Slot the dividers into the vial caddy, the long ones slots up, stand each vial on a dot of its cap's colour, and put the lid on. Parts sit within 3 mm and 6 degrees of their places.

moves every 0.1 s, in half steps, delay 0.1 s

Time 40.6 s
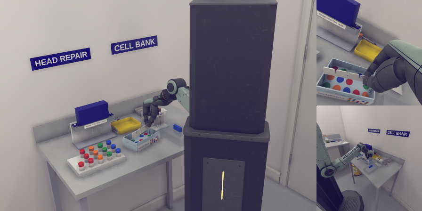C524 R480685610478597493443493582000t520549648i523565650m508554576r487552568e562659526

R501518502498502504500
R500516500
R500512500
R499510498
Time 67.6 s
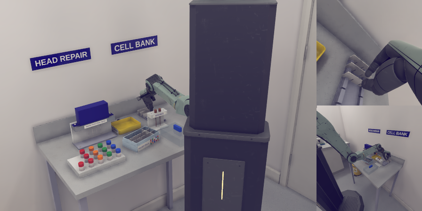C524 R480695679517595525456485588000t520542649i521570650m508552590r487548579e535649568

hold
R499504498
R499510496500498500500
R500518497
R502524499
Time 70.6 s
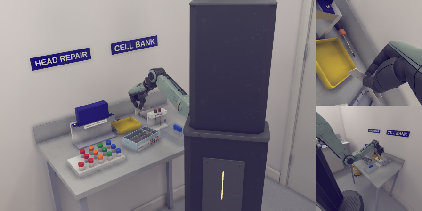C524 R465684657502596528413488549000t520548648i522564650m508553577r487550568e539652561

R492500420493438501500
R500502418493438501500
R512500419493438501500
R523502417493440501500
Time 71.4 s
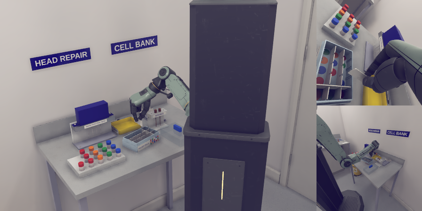C524 R468684620481597513409487461000t520548648i522564650m508554575r486552567e545655557

R523502459494470500500
R513504478496482498500
R508508491
R503512497
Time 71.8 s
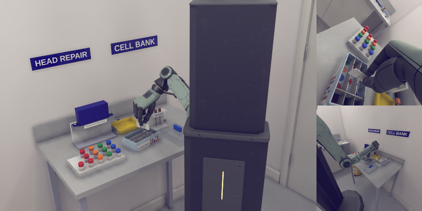C524 R473684610479598506421486440000t520548648i522564650m508554575r486552567e545655556

hold
hold
R500500500
hold
R500502500
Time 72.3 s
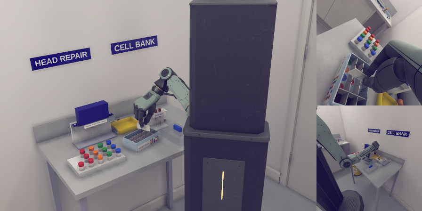C524 R473686609479598505421486440000t520548648i522564650m508554575r486552567e545655556

R500510500501502502500
R499516498503502500500
R499518498503502500500
R500514500
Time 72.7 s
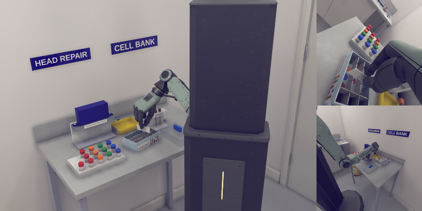C524 R473688609479598506421487441000t520548648i522564650m508554575r486552567e546655555

R500512500
R498510501
R497506503
R497502503
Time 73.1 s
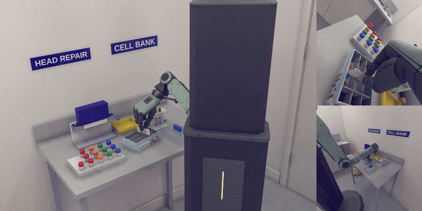C524 R473691609479598506421487441000t520548648i522564650m508554575r486552567e546655554

R500504500504500505500
R503508497508500509500t502511496
R506510495509500511500
R506512495509500511500
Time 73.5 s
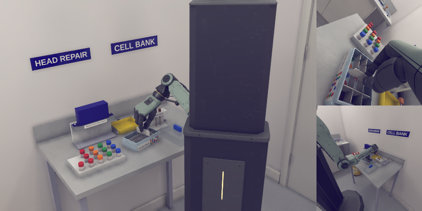C524 R473692610475596510421486440000t520548648i522564650m508554575r486552567e547656552

R503516497
R502520499
R500520500
R500518500
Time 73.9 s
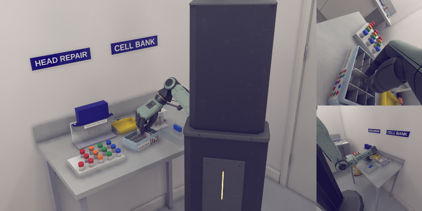C524 R473696609471595513422485440000t520548648i522564650m508554575r486552567e550657549

R500516500
R500512500
R500506500
hold
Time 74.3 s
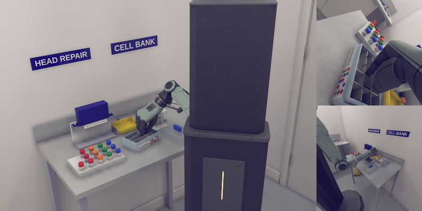C524 R473699609471595513422485440000t520548648i522564650m508554575r486552567e550657548

hold
Rt501506498i501495498
R500500500t501500500i500499500
Rt500499500i500501500
Rt500499500
R499500498t500499500i500501500
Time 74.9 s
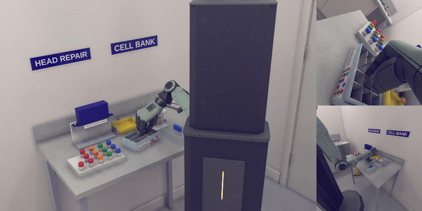C524 R473699609471595513422485440000t520547648i522565650m508554575r486552567e550657548

R499498498t500499500i500501500
R500496500t500498500i499502500
R500492500
R500484500i499502500m500500502r500499502
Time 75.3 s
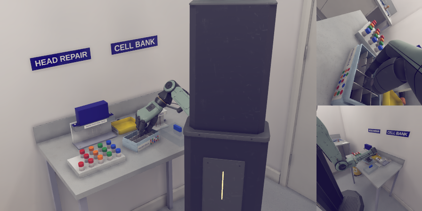C524 R473698609472595513422485440000t519545648i522566650m508554575r486552567e550657548

R500478500t500499500i500502500r501497506
R498468501t500499500i500502500m500500506r501497508
R497462505500504500500t500499500i500502500m500497507r501497508
R487472522500514500500m500499509r500499506
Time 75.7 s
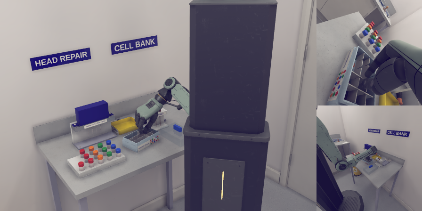C524 R473694609472595513422485440000t519544648i522568650m508554578r487549573e549657549

R477488538500524500500r500500504
R466498559500538500500t500499500m500501505
R458500576500552500500
R457498588501558502500m500500502r500500501
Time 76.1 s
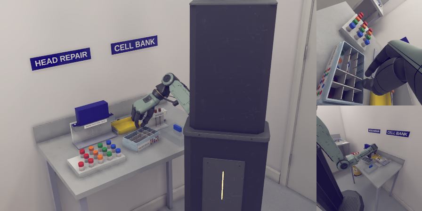C524 R469690617475595518412485455000t519543648i522570650m508552587r487549579e548656551

R462498591501562502500
R471500591501562502500
R481500591501562502500
R492500592503562500500
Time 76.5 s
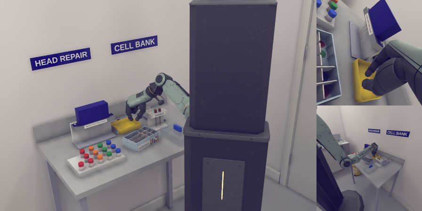C524 R461690638485595526401485499000t519542648i522570650m508552589r487549580e543655556

R503498592503562500500
R515498590504562502500
R526500591503562500500
R536500593503562500500
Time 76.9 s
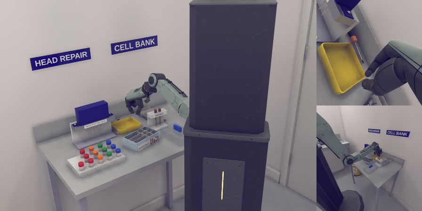C524 R462690658499595530411485544000t519542648i522570650m508552589r487549580e539652561

R543500592503562500500
R545500583502556499500
R543500571502550499500
R533512551503536500500
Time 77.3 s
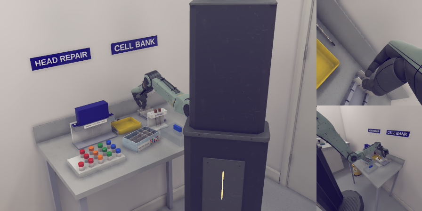C524 R470690677512596527439485578000t519542648i522570650m508552589r487549580e533648569

R522524531503522500500
R512526514502510499500
R504520505
R500512500
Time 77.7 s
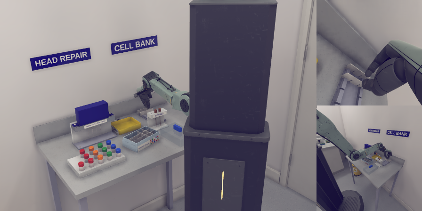C524 R476694685516595525455485588000t519542648i522570650m508552589r487549580e531645574

R502504499
hold
hold
R500504500
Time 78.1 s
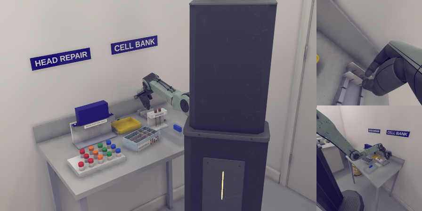C524 R476695685517595525455484588000t519542648i522570650m508552589r487549580e531645574

R500510500
R500518500
R501524502
R503520500
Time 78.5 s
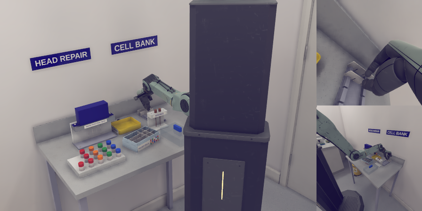C524 R476697685517595526455484588000t519542648i522570650m508552589r487549580e531645574

R500512500
hold
hold
hold
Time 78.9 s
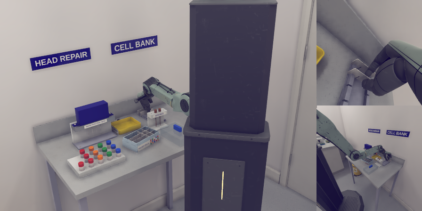C524 R476701685517595525455484588000t519542648i522570650m508552589r487549580e531645574

hold
R502502499
Rt500504500i500496500
R500502500
Ri500496500
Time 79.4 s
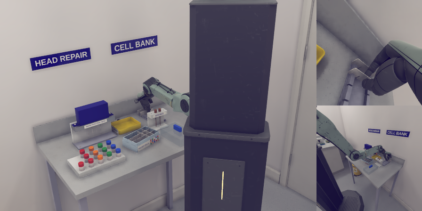C524 R476701685517595525455484588000t519544648i522568650m508552589r487549580e531645574

Rt500503500i500496500
R500498500t500503500i500496500
R500492500t500504500i500497500
R500484500t501503499i501496499r500500499
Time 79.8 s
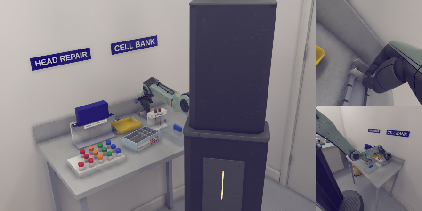C524 R476701685517595525455484588000t519546649i522565651m508552589r487549580e531645574

R502470499t501508497i501492496m500500497r500500497
R500456497t501511496i502487495m500500496r500500496
R499446496500498500500i502489496
R495446488499492498500t501511496i502488496m500500496r500500497
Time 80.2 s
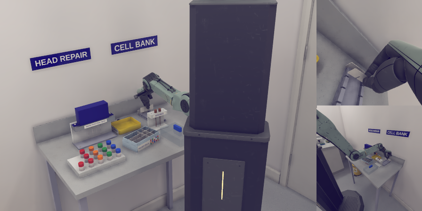C524 R476693685516595526454484588000t519548648i522563650m508552586r487549576e531645573

R489456469499480498500m500500496r500500497
R482468449497468500500m500500496r500500497
R477484427496456501500m500500496r500500497
R472494413496446501500m500500496r500501497
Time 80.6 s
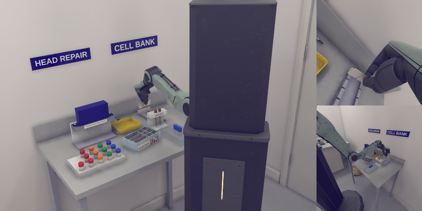C524 R473684676512595527439485578000t519548648i522563650m508552581r487549573e533648570

R473502407494440500500
R476502407494438500500m500501497r500501497
R481502405493438501500
R486502404493438501500
